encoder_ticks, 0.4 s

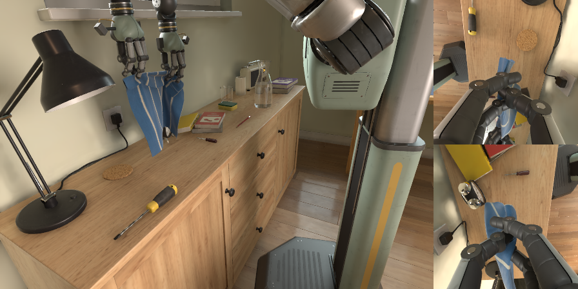R joints 131 8 -122 82 -70 43 -3, 574 -53 507, 0 1 -100, -96 28 0, 0, tips 0 3 141, 23 -13 140, 0 16 150, -23 -12 140. L joints 137 4 -140 71 -66 58 -48, 620 122 556, 0 1 -100, 96 -27 0, 0, tips 0 -3 140, 23 13 140, 0 -16 149, -23 8 141. Torso joints 692. Base. Camera 192 799 667, 24 -87 -43, -97 -24 -6
3535,2137,655,2982,1252,2537,2009,0,0,3,141,23,-13,140,0,16,150,-23,-12,140,3605,2093,456,2851,1302,2707,1500,0,0,-3,140,23,13,140,0,-16,149,-23,8,141,692,0,0,2048

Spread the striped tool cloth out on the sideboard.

3532,2133,644,2976,1261,2540,1973,0,0,19,130,23,-13,139,0,-8,140,-23,-13,140,3599,2086,444,2843,1316,2713,1470,0,0,-17,130,23,13,140,0,8,140,-23,8,140,692,0,0,2048
